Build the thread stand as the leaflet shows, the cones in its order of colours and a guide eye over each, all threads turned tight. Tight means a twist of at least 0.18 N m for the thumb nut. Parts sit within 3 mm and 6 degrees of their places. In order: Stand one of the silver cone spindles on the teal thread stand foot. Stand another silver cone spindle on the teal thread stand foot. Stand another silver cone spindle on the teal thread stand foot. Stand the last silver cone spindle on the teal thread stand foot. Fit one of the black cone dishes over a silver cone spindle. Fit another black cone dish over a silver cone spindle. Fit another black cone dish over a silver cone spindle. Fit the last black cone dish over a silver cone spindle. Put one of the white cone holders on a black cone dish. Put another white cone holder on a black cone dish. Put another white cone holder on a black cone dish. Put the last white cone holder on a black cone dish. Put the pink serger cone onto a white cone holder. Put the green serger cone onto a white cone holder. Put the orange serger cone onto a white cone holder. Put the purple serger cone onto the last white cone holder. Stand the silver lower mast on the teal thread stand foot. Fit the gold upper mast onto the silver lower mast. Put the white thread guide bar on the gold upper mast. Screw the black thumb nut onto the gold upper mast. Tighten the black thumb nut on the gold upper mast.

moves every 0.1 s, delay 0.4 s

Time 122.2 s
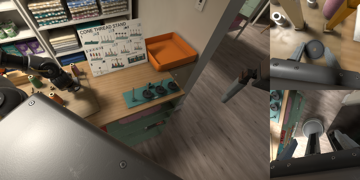C554 R566566282500600500587500451110e618490246 L401661372482587547593500537057e368556324 E529554

L550478518
L554479517
L555480514
L556479510e555492542
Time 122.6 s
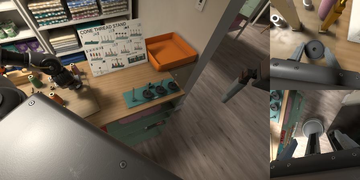C554 R566566282500600500587500451110e618490246 L406657374482587547593500537057e370556326 E529554

L556478505e558485541
L556478500e566475538
L556477496e571466532
L555477492e574464526
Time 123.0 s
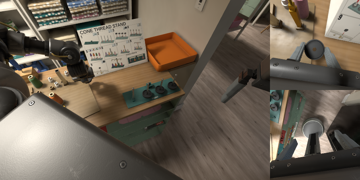C554 R566566282500600500587500451110e617490246 L425649380482587547593500536057e385555341 E529554

L553477486e574464518
L552477481e574462511
L549478477e575462503
L548478473e575461496
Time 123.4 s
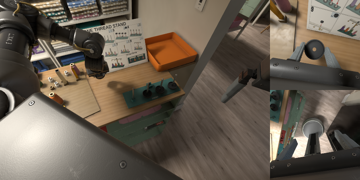C554 R566566282500600500587500451110e618489246 L447640381482587547593499536057e409547355 E529554

L547479469e572466490
L545480466e571466483
L543485461e569474479
L540490460e564483478
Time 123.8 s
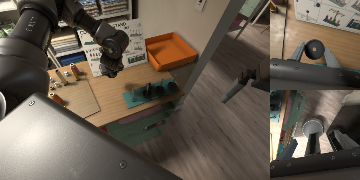C554 R566566282500600500587500451110e617490246 L467632375482586547593500536057e437533360 E529554

L533499462e556495479
L526507469e551498478
L515514480e537504484
L507515491
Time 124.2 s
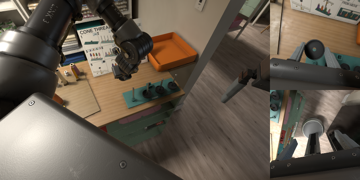C554 R566566282500600500587500451110e617490246 L484624362482586547593500537057e465520354 E529554

L502511498
hold
hold
hold
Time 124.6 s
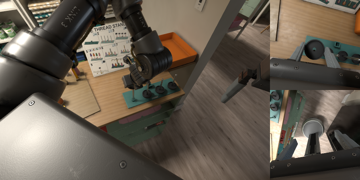C554 R566566282500600500587500451110e617490246 L495626350481586547593500537057e485518347 E529554

hold
hold
L500503500
L500509500
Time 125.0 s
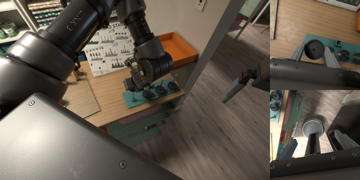C554 R566566282500600500587500451110e618490246 L495629349482587546593500537057e487521346 E529554

L500518499
L500527499
L500538500
L500545500
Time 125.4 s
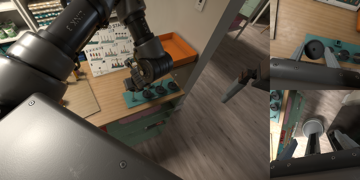C554 R566566282500600500587500451110e617490246 L495629349482587547593500537057e487521347 E529554

L500547500e509544502
L500543500e508540500
L500532500e506529499
L500521499
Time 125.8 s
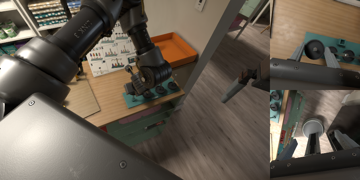C554 R566566282500600500587500451110e617490246 L495638349481587546593500537057e489531348 E529554

L500510499
hold
hold
hold
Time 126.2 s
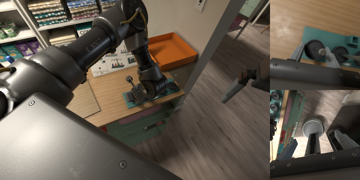C554 R566566282500600500587500451110e618490246 L495655349481587547593500537057e492546348 E529554

hold
L500501500500500500513
hold
hold
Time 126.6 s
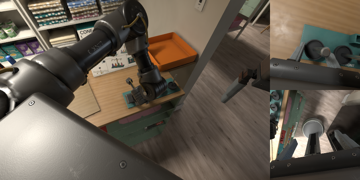C554 R566566282500600500587500451110e617490246 L495657349482587547593500537057e493548349 E529554

hold
L500498500
L500488500
L499475501
L497459502
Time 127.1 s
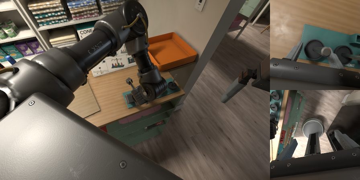C554 R566566282500600500587500451110e617490246 L495658349482587547593500537070e493548349 E529554

L495448504
L491445509
L486450513500500500466e472450502
L480459518
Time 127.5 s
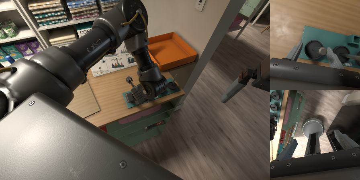C554 R566566282500600500587500451110e617490246 L495655349482587547593500536070e492545349 E529554

L475468522
L468480527
L462488531
L456495533e431501515
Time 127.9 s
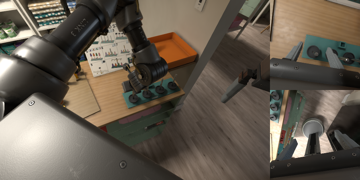C554 R566566282500600500587500451110e617490246 L492634352482587547593500536070e484526350 E529554

L452498534e422509513
L448500533500499500500e419511508
L448499531e417515502
L447499529500500500500e416516494
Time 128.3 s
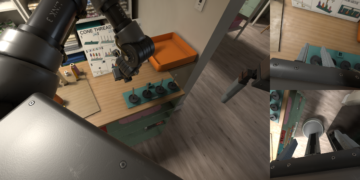C554 R566566282500600500587500451110e617490246 L483625360482587547593500536036e465517354 E529554

L445499526e414521487
L444499524500500500500e417524480
L444499522
L443500519500500500500e429526469
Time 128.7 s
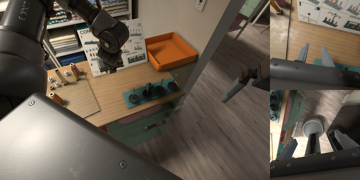C554 R566566282500600500587500451110e618490246 L462624374482587546593500537036e435521357 E529554

L442500516e433529464
L441500513500500500500e438531460
L440501511e446530459
L441502508500500500500e453530458
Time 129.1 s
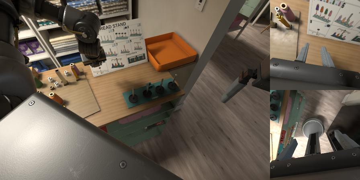C554 R566566282500600500587500451110e618490246 L441624384482587545593500537036e403529350 E529554

L440503506
L440505502
L440506500500500500500
L440509498
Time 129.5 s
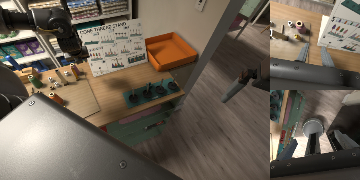C554 R566566282500600500587500451110e618490246 L418624390483588545593500537036e379541336 E529554

L440512496
L442516494
L445519492e486519466
L453522492500500500500e490517473
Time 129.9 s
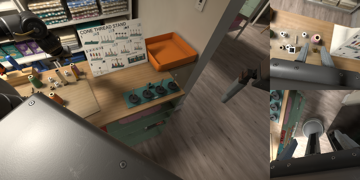C554 R566566282500600500587500451110e618490246 L395626391483588544593500537036e365551319 E529554

L461525492
L471528493
L478530495
L487527497
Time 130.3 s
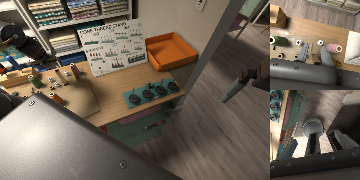C554 R566566282500600500587500451110e618490246 L372631389483588544593500537036e358558305 E529554

L494520498e501496504
L499511499e501493505
Le500495502
hold
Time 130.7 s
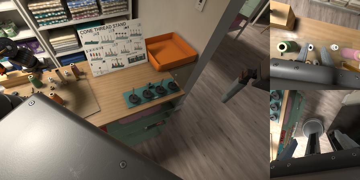C554 R566566282500600500587500451110e618490246 L360641387483588544593499537036e356561299 E529554

hold
hold
L500507500
L500514500e503492510
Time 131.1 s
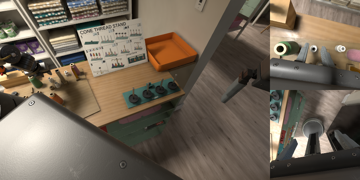C554 R566566282500600500587500451110e618490246 L358648386483588544593500537036e356560301 E529554

L500518500e505489515
L500517500e506490516
L501514500e505494512
L500510499e504496510
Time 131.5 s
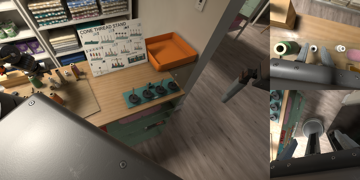C554 R566566282500600500587500451110e618490246 L358648386483588544593499537036e356560301 E529554

L500505500e502498505
hold
hold
L500500499500500500464
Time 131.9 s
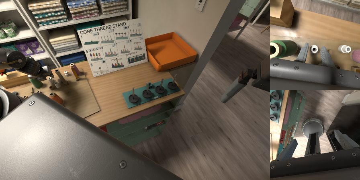C554 R566566282500600500587500451110e618490246 L358654386483588544593500537036e358556306 E529554

hold
hold
hold
hold
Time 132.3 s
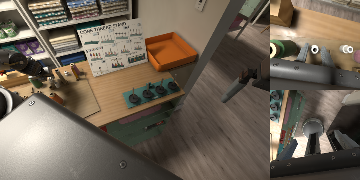C554 R566566282500600500587500451110e618489246 L358656386483588544593500537036e359556308 E529554

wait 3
L501488500
L501475500
L503461501
L506454502
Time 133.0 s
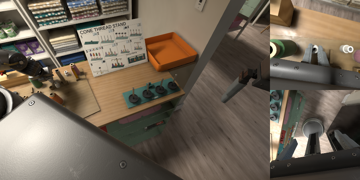C554 R566566282500600500587500451110e618490246 L358656386483588544593500537017e358556308 E529554

L514454505
L522459507499501500500
L533465511
L542468513500502500500
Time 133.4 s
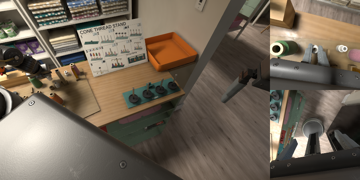C554 R566566282500600500587500451110e618489246 L358648386483588544593499537017e357555303 E529554

L551473515
L559477515500502500500
L566482515
L570486515499502500500
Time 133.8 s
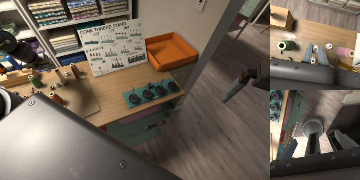C554 R566566282500600500587500451110e618490246 L366632388484588544593499536017e356554302 E529554

L573491514499502500500
L573493511499503500500e540486549
L573495509e544484547
L573495507500502500500e549483546
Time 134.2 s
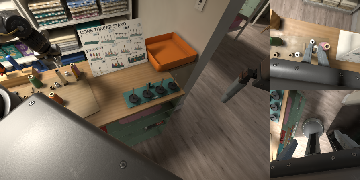C554 R566566282500600500587500451110e618489246 L384624393485588545594499534017e362551315 E529554

L575496505500502500500e556480545
L575496503500503500500e561473541
L574495501500503500500e565473536
L575496499e568474531
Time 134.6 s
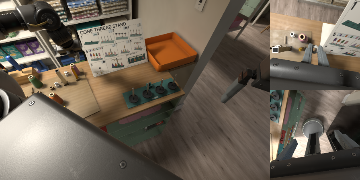C554 R566566282500600500587500451110e618490246 L415620398486588545595500531017e377546334 E529554

L574496496500502500500e569478525
L574495495500502500500e570482520
L574496492500503500500e573482514
L574496490e573483508
